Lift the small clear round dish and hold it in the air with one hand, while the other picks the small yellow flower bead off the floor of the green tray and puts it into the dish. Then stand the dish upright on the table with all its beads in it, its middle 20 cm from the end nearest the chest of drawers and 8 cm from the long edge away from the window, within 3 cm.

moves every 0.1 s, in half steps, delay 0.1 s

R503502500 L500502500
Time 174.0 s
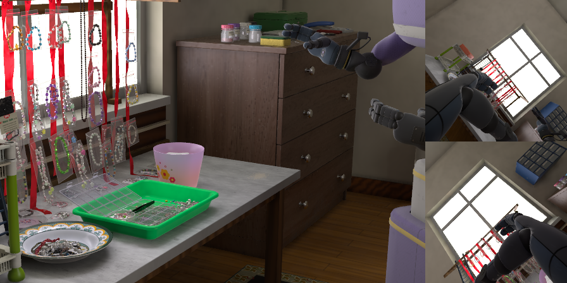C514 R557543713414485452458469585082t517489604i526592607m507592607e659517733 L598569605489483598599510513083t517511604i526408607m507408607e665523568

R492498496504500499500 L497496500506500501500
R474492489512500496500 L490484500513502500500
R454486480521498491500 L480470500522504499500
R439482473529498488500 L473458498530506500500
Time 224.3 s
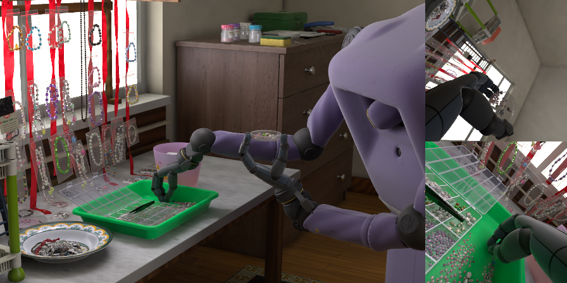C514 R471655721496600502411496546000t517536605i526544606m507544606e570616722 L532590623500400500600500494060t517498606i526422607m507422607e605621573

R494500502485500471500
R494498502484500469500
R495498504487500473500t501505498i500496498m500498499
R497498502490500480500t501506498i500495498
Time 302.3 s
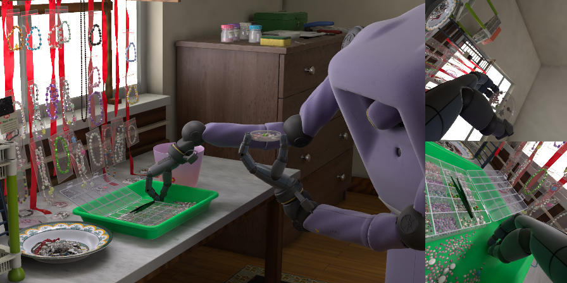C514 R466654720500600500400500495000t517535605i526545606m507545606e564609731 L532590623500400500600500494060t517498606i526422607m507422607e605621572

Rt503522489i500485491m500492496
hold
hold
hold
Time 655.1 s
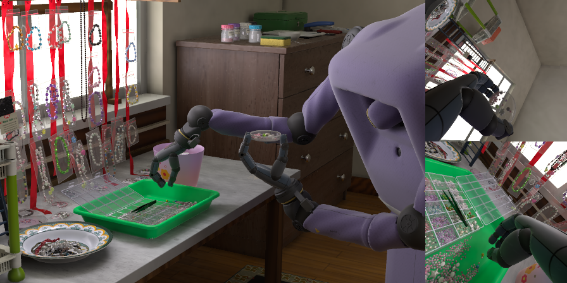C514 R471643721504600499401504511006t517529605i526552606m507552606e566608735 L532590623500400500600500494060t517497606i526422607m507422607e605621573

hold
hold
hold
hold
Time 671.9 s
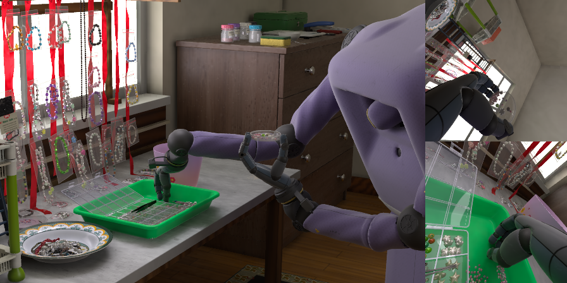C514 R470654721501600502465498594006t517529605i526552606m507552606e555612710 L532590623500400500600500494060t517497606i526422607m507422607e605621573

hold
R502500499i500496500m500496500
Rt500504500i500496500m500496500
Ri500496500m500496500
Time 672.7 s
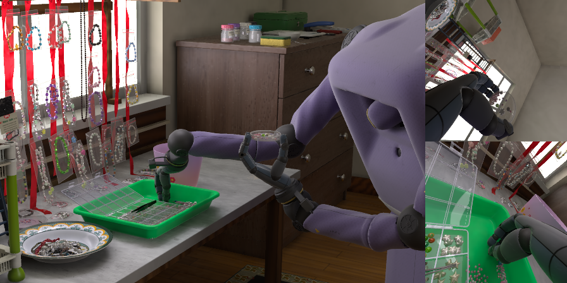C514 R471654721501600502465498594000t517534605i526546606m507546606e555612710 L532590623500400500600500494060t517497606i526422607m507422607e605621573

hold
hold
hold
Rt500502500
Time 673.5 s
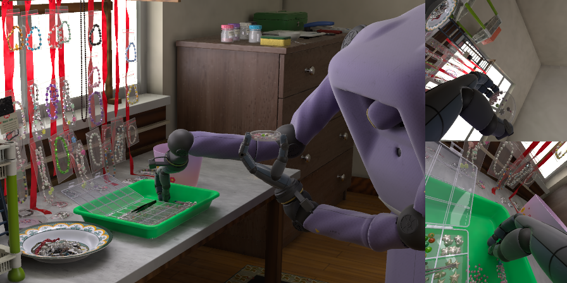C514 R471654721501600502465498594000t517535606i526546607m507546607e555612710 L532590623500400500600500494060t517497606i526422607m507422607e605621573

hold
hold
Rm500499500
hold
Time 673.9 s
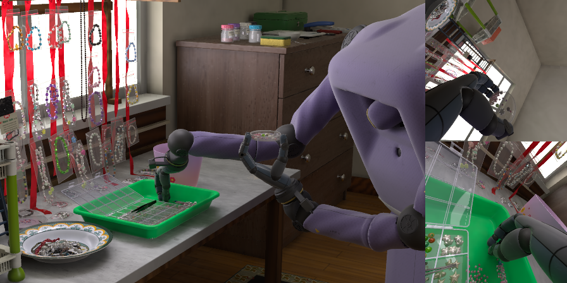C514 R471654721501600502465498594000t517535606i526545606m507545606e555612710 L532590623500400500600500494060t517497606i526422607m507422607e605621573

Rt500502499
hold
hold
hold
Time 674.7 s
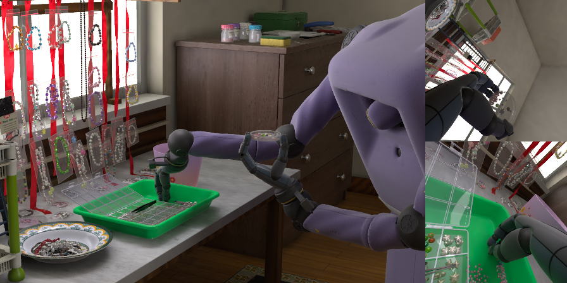C514 R471654721501600502465498594000t517535606i526545606m507545606e555612710 L532590623500400500600500494060t517497606i526422607m507422607e605621573

hold
hold
hold
hold
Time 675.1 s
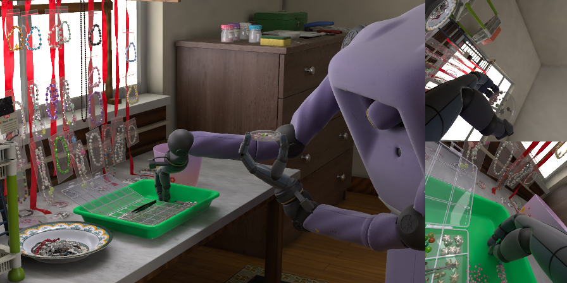C514 R471654721501600502465498594000t517535606i526545606m507545606e555612710 L532590623500400500600500494060t517497606i526422607m507422607e605621573

hold
hold
hold
hold
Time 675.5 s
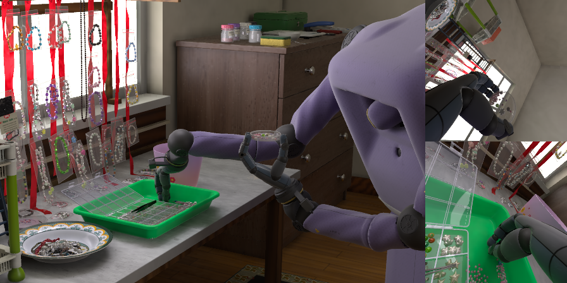C514 R471654721501600502465498594000t517535606i526545606m507545606e555612710 L532590623500400500600500494060t517497606i526422607m507422607e605621573

hold
hold
hold
hold
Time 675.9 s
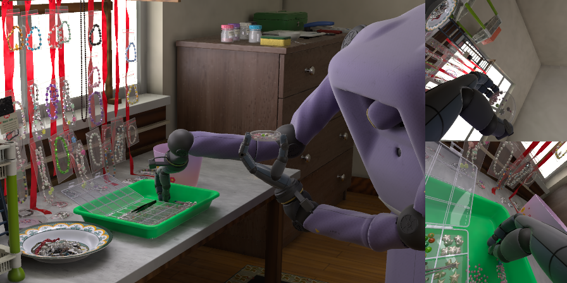C514 R471654721501600502465498594000t517535606i526545606m507545606e555612710 L532590623500400500600500494060t517497606i526422607m507422607e605621573

hold
hold
hold
hold
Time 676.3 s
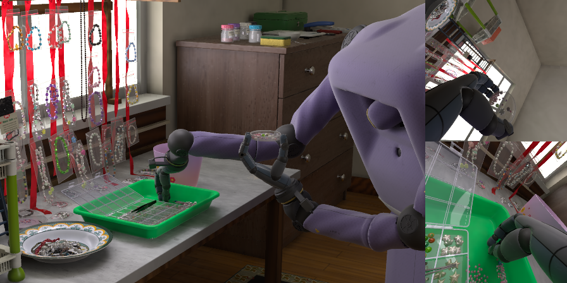C514 R471654721501600502465498594000t517535606i526545606m507545606e555612710 L532590623500400500600500494060t517497606i526422607m507422607e605621573

hold
hold
hold
hold
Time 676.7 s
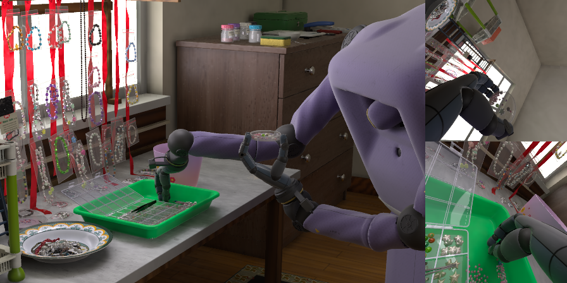C514 R471654721501600502465498594000t517535606i526545606m507545606e555612710 L532590623500400500600500494060t517497606i526422607m507422607e605621573

hold
hold
hold
hold
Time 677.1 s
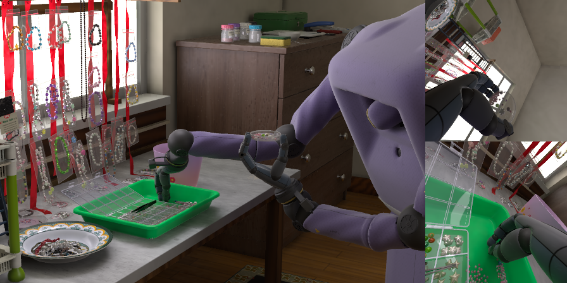C514 R471654721501600502465498594000t517535606i526545606m507545606e555612710 L532590623500400500600500494060t517497606i526422607m507422607e605621573

hold
hold
hold
hold
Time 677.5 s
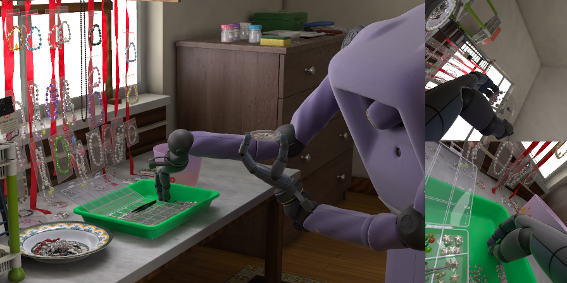C514 R471654721501600502465498594000t517535606i526545606m507545606e555612710 L532590623500400500600500494060t517497606i526422607m507422607e605621573

hold
hold
hold
hold
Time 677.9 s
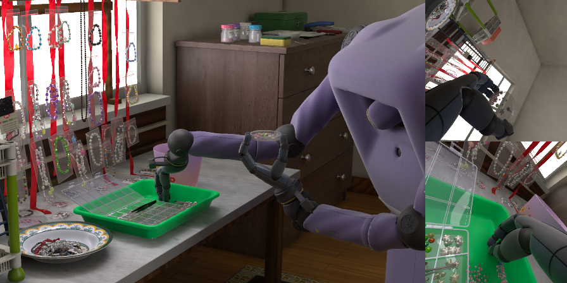C514 R471654721501600502465498594000t517535606i526545606m507545606e555612710 L532590623500400500600500494060t517497606i526422607m507422607e605621573

hold
hold
hold
hold
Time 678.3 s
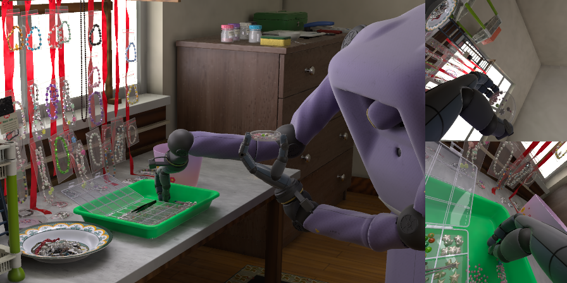C514 R471654721501600502465498594000t517535606i526545606m507545606e555612710 L532590623500400500600500494060t517497606i526422607m507422607e605621573

hold
hold
hold
hold
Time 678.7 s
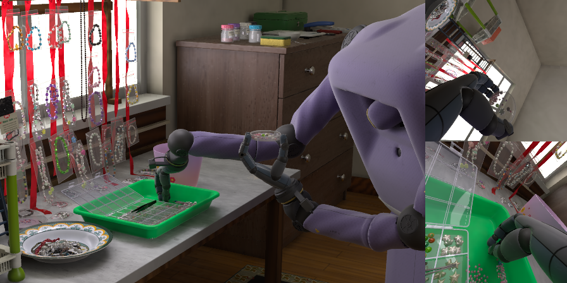C514 R471654721501600502465498594000t517535606i526545606m507545606e555612710 L532590623500400500600500494060t517497606i526422607m507422607e605621573

hold
hold
hold
hold
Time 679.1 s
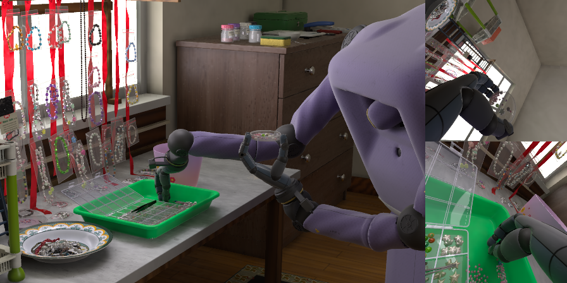C514 R471654721501600502465498594000t517535606i526545606m507545606e555612710 L532590623500400500600500494060t517497606i526422607m507422607e605621573

hold
hold
hold
hold
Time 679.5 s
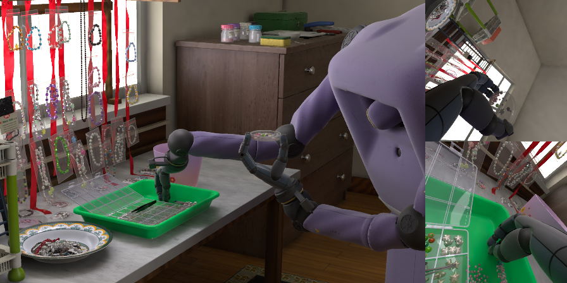C514 R471654721501600502465498594000t517535606i526545606m507545606e555612710 L532590623500400500600500494060t517497606i526422607m507422607e605621573

hold
hold
hold
hold
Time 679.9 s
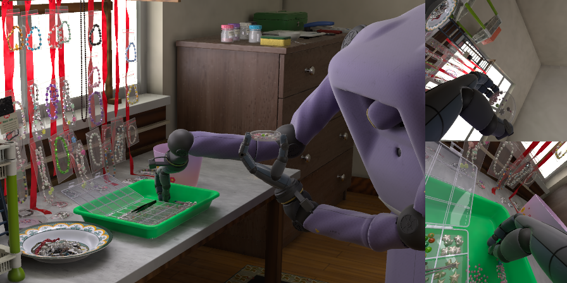C514 R471654721501600502465498594000t517535606i526545606m507545606e555612710 L532590623500400500600500494060t517497606i526422607m507422607e605621573

hold
hold
hold
Rt501505498i500496498m500498499
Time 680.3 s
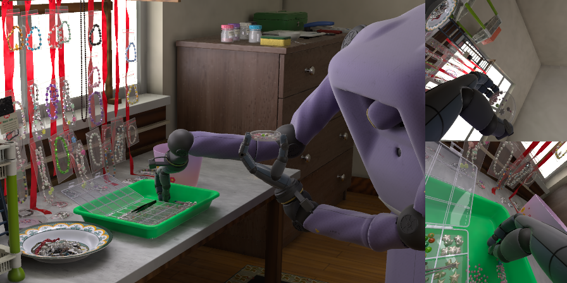C514 R471654721501600502465498594000t517535606i526545606m507545606e555612710 L532590623500400500600500494060t517497606i526422607m507422607e605621573

Rt501506498
hold
hold
hold
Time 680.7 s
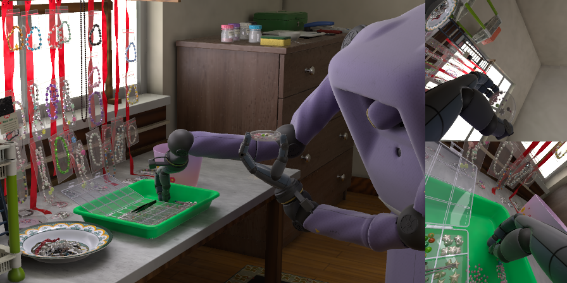C514 R471654721501600502465498594000t517537605i526544606m507544606e555612710 L532590623500400500600500494060t517497606i526422607m507422607e605621573

hold
hold
hold
hold
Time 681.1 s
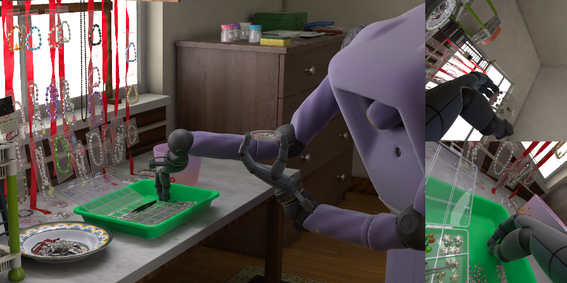C514 R471654721501600502465498594000t517537605i526544606m507544606e555612710 L532590623500400500600500494060t517497606i526422607m507422607e605621573

hold
hold
hold
hold
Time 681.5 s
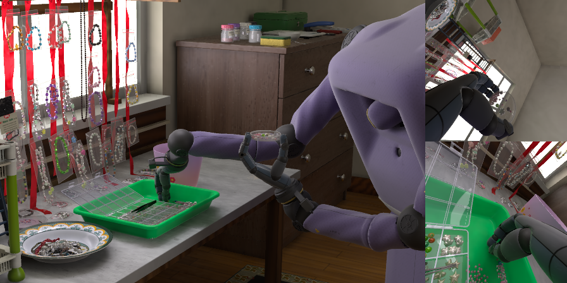C514 R471654721501600502465498594000t517537605i526544606m507544606e555612710 L532590623500400500600500494060t517497606i526422607m507422607e605621573

hold
hold
hold
hold
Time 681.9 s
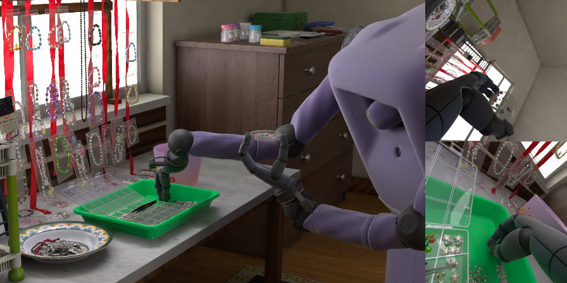C514 R471654721501600502465498594000t517537605i526544606m507544606e555612710 L532590623500400500600500494060t517497606i526422607m507422607e605621573

hold
hold
hold
hold
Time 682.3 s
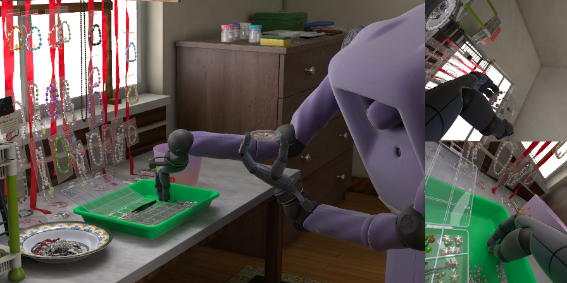C514 R471654721501600502465498594000t517537605i526544606m507544606e555612710 L532590623500400500600500494060t517497606i526422607m507422607e605621573

hold
hold
hold
hold
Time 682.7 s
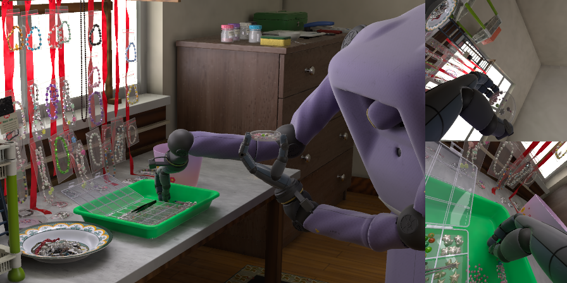C514 R471654721501600502465498594000t517537605i526544606m507544606e555612710 L532590623500400500600500494060t517497606i526422607m507422607e605621573

hold
hold
hold
hold
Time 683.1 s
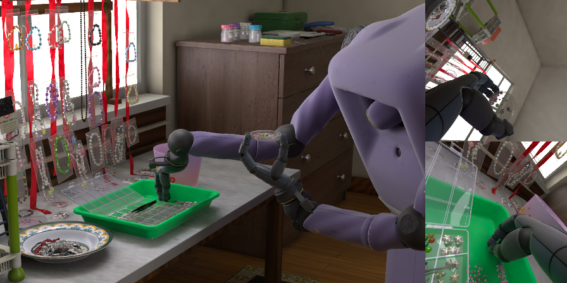C514 R471654721501600502465498594000t517537605i526544606m507544606e555612710 L532590623500400500600500494060t517497606i526422607m507422607e605621573

hold
hold
hold
hold
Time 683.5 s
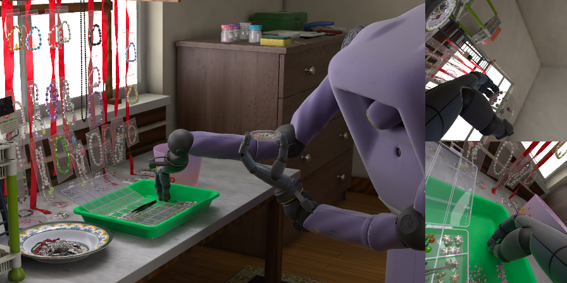C514 R471654721501600502465498594000t517537605i526544606m507544606e555612710 L532590623500400500600500494060t517497606i526422607m507422607e605621573

hold
hold
hold
Lt499489500
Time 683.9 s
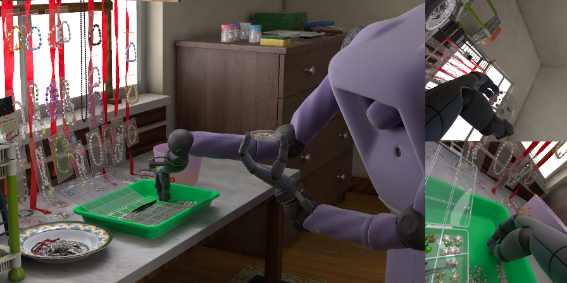C514 R471654721501600502465498594000t517537605i526544606m507544606e555612710 L532590623500400500600500494060t517497606i526422607m507422607e605621573

hold
hold
hold
hold
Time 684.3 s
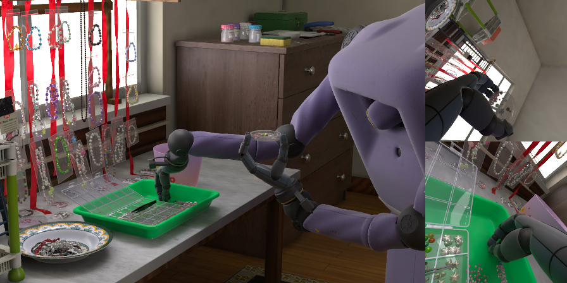C514 R471654721501600502465498594000t517537605i526544606m507544606e555612710 L532590623500400500600500494060t516497606i526422607m507422607e605621573

hold
hold
hold
hold
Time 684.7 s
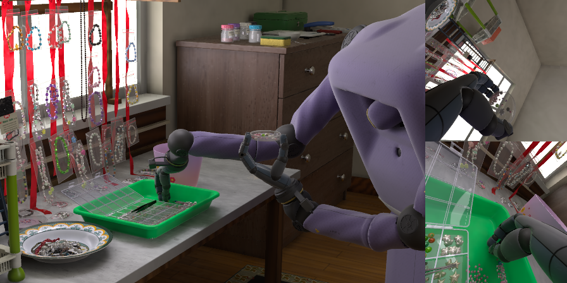C514 R471654721501600502465498594000t517537605i526544606m507544606e555612710 L532590623500400500600500494060t516497606i526422607m507422607e605621573

hold
hold
Lt501489501
hold
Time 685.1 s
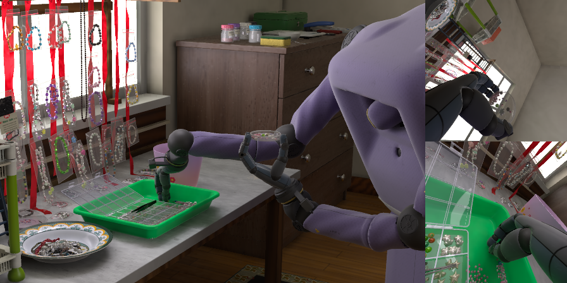C514 R471654721501600502465498594000t517537605i526544606m507544606e555612710 L532590623500400500600500494060t516497606i526422607m507422607e605621573

hold
hold
hold
hold
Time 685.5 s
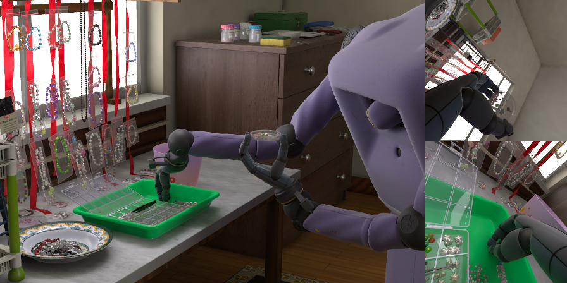C514 R471654721501600502465498594000t517537605i526544606m507544606e555612710 L532590623500400500600500494060t517497606i526422607m507422607e605621573

hold
hold
hold
hold
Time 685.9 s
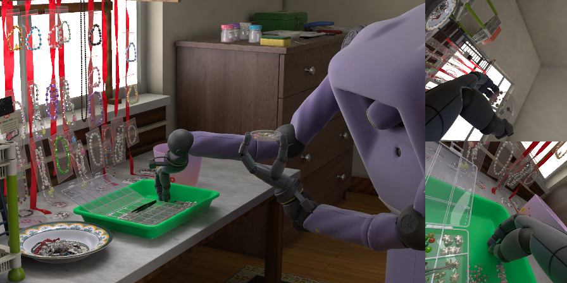C514 R471654721501600502465498594000t517537605i526544606m507544606e555612710 L532590623500400500600500494060t517497606i526422607m507422607e605621573

hold
hold
hold
hold
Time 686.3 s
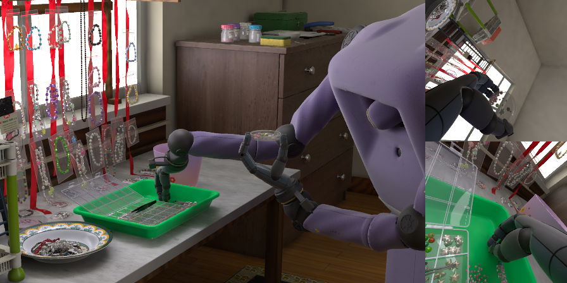C514 R471654721501600502465498594000t517537605i526544606m507544606e555612710 L532590623500400500600500494060t517497606i526422607m507422607e605621573

hold
hold
hold
hold
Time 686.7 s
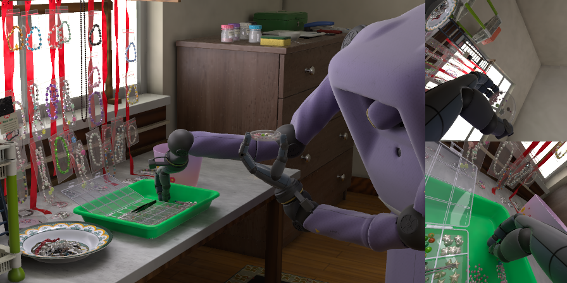C514 R471654721501600502465498594000t517537605i526544606m507544606e555612710 L532590623500400500600500494060t517497606i526422607m507422607e605621573

hold
hold
hold
hold
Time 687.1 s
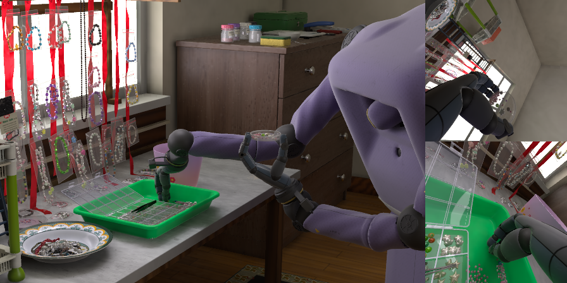C514 R471654721501600502465498594000t517537605i526544606m507544606e555612710 L532590623500400500600500494060t517497606i526422607m507422607e605621573

hold
hold
hold
Lt502489500
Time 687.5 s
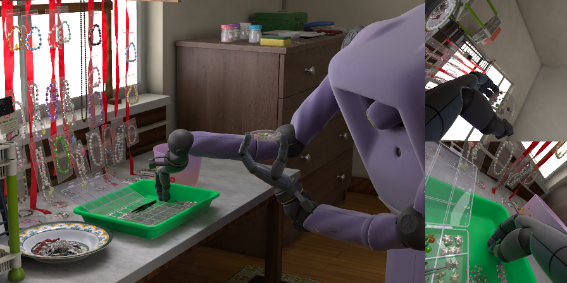C514 R471654721501600502465498594000t517537605i526544606m507544606e555612710 L532590623500400500600500494060t517497606i526422607m507422607e605621573

hold
hold
hold
hold
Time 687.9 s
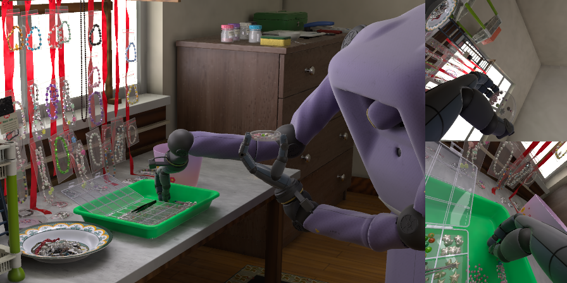C514 R471654721501600502465498594000t517537605i526544606m507544606e555612710 L532590623500400500600500494060t518497606i526422607m507422607e605621573

Rt501508497i500494497m500497499 Lt499489500
Rt501510496i500493496m500496498
Rt501508497i500494497m500497499
Rt501504499i500497499m500499500
